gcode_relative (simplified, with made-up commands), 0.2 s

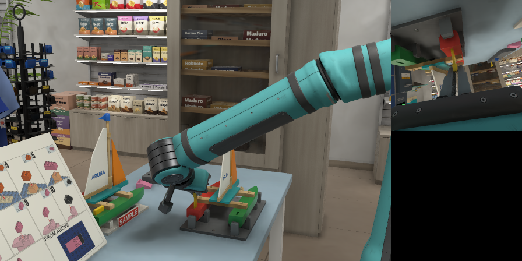R 463 -245 862, -12 -81 -58, 99 -15 0, 7. Base. Camera 264 816 1258, 18 -96 -21, -98 -19 1

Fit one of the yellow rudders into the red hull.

G91 G1 X-0.1 Y0.2 Z-5.2 A0.0 B0.0 C0.0 S0.0
